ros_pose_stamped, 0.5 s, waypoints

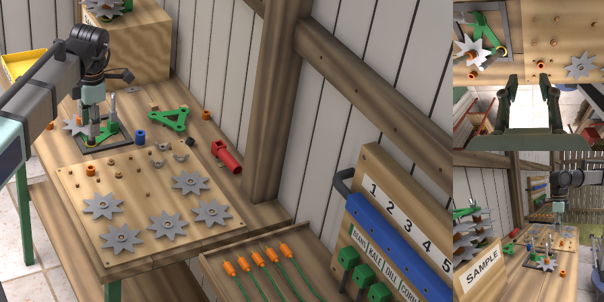R 517 -470 98, 0 0 -100, -100 -1 0, 40. Base. Camera -866 -1 1184, 67 -41 -62, -46 -88 10
pose: {position: {x: 0.5171, y: -0.4698, z: 0.0984}, orientation: {x: -0.711, y: 0.704, z: 0.001, w: 0.002}}
gripper: {position: 0.0399}
base: {forward: 0.0000, left: 0.0000, turn_left: 0.000}

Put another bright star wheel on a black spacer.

pose: {position: {x: 0.3563, y: -0.4428, z: 0.0269}, orientation: {x: -0.710, y: 0.704, z: 0.002, w: 0.001}}
base: {forward: -0.0003, left: 0.0000, turn_left: 0.000}
